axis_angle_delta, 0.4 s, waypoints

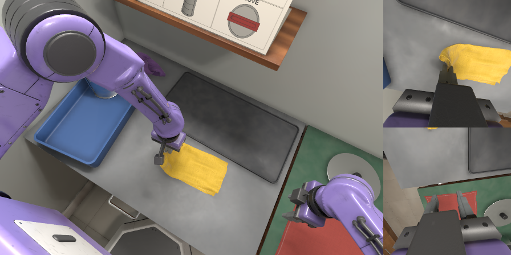R 455 -289 152, -1 8 -100, 100 9 0, 46. L 431 115 76, -1 3 -100, 15 -99 -3, 2. Base. Camera 219 -79 798, 40 22 -89, 55 -84 4

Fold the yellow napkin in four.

right position: 0.0 0.0 0.0
left position: 0.2 -1.0 1.3; rotation: 0.99 0.16 0.01 1.4; gripper: 0.0
base: 0.0 0.0 0.0
